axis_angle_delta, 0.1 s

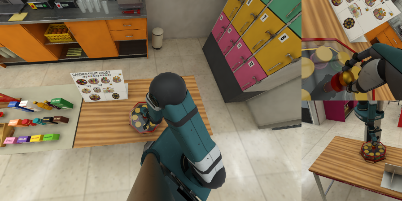R 130 397 127, 0 0 -100, 21 98 0, 6, tips 1 32 125, 30 61 126, 6 45 70. Base. Head 40 66. Camera -14 212 927, 31 26 -91, 64 -77 0

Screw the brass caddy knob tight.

position: 0.0 0.0 0.0; gripper: 0.0; thumb: 1.3 0.9 -0.2; index: -0.7 -1.0 -0.4; middle: 0.0 0.0 0.0
base: 0.0 0.0 0.0
